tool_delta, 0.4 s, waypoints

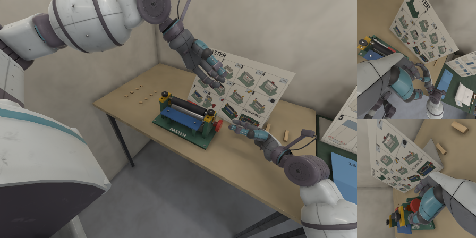R 228 445 404, -85 -1 53, 42 57 70, 70, tips 21 13 153, 34 103 155, 9 104 154. L 122 226 408, 70 37 -62, -9 -81 -58, 40, tips 21 -28 153, 34 -88 154, 9 -88 155. Base. Head 47 45. Camera 1349, 0 71 71, 100 0 0

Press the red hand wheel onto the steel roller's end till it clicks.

R553436464499500500499t500500500i500500500m500500500 L499500500500500500501t500499500i500500500m500499500 B500500500
